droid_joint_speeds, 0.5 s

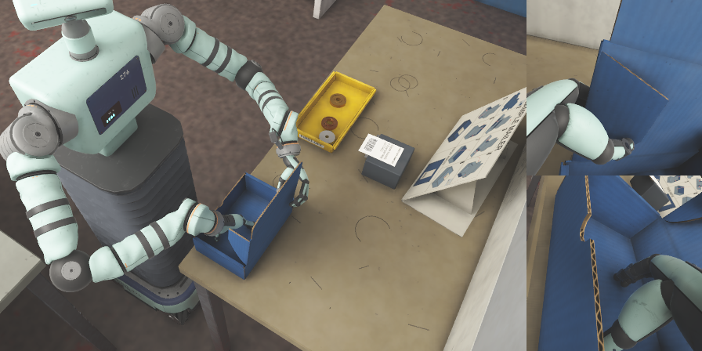R joints 50 43 -64 106 63 -59 38, 445 -53 913, 3 2 -100, 63 77 3, 81, tips 13 -10 103, 18 88 105, 3 90 105. L joints 39 33 -30 97 70 -56 87, 546 46 1042, -1 -88 -48, -98 -8 16, 24, tips 12 -24 104, 17 -58 105, 4 -62 105. Torso joints 329. Base. Camera 816 -519 2063, -29 48 -83, 85 52 0

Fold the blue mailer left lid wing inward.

[0.00, 0.00, 0.00, 0.00, 0.00, 0.00, 0.00, 0.11, -0.001, 0.003, -0.001, 0.000, 0.000, 0.000, 0.000, 0.000, 0.000, 0.00, -0.01, 0.00, -0.01, 0.00, 0.00, 0.00, 1.00, 0.000, -0.018, -0.004, 0.000, 0.011, -0.003, 0.000, 0.010, -0.002, 0.000, 0.000, 0.000, 0.000]
